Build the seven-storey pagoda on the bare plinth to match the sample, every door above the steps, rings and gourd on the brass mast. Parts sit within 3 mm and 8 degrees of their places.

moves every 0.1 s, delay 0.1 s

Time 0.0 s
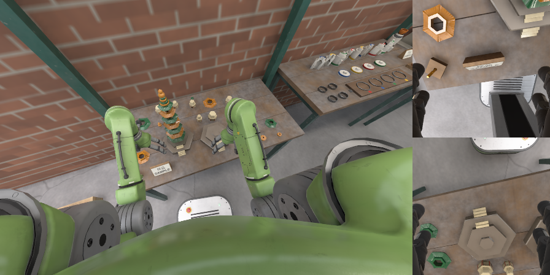C561 R520647318500600500401500486126t518426647i518574647m482574647r482426647e541613250 L425653315500600500599500515126t518574647i518426647m482426647r482574647e441614244

hold
R498501505500498500500 L495501504
R496503515500495500500 L488502511500501500500
R492505528500490500500 L476505519500502500500
R488506541500484500500 L462507524500503500500
R484506552501476500500 L449507522501504500500
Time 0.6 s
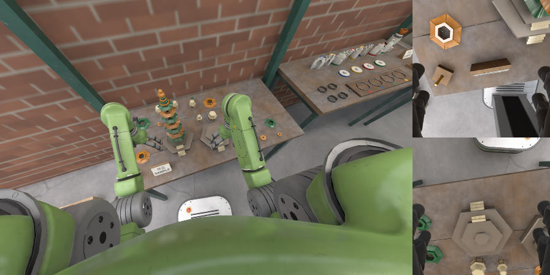C561 R518649327500600499403500475126t518426647i518574647m482574647r482426647e539613256 L417654321500600499599500513126t518574647i518426647m482426647r482574647e439614250

R480507558501469500500 L439507515501505500500e477498526
R478507560501465501500 L435507504501506501500
R478506560502463501500 L434506491501507501500
R478506560502463501500 L437505478501508501500
R477506560502465501500 L441504467501509501500
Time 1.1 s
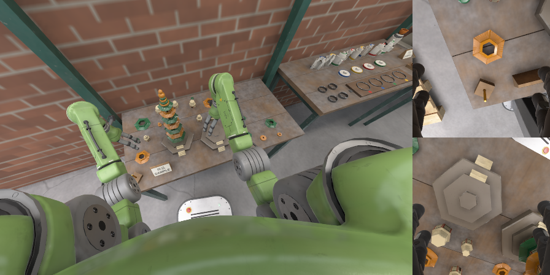C561 R507653358501600498435499424126t518426647i518574647m482574647r482426647e531610285 L385658324501600500600499502126t518574647i518426647m482426647r482574647e427614262

R478505558502469501500 L447503458501509502500
R479505554503474501500 L454502451500510502500
R483504544503481501500 L461501445500511501500
R488503532503488501500 L467501440500511501500
R493502519503494501500 L476501436500511501500
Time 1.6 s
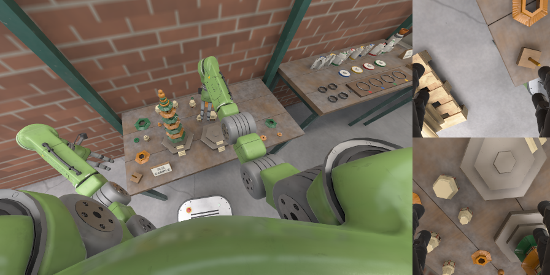C561 R497656385501600498476498403126t518426647i518574647m482574647r482426647e521599312 L359659299500600501599500483126t518574647i518426647m482426647r482574647e419617256

L484500434499512501500
R500500501 L493500433499512500500
L501500432499512500500
L512500437499511500500
L522500443499509500500
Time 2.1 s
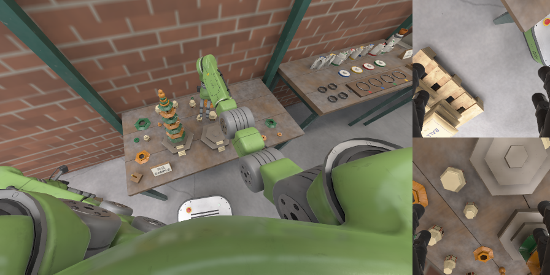C561 R496656389500600500479500402126t518426647i518574647m482574647r482426647e520597316 L354659265500600501593500462126t518574647i518426647m482426647r482574647e422620244

L526500456499507500500
L525501472499505500500
L517501485
L508501494
hold
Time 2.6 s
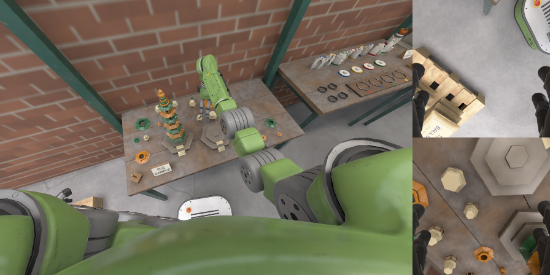C561 R495656389500600500479500402126t518426647i518574647m482574647r482426647e519597316 L364659248500600501589501454126t518574647i518426647m482426647r482574647e436622238

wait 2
L501500499
hold
R501500498 L501501498
hold
L501500498
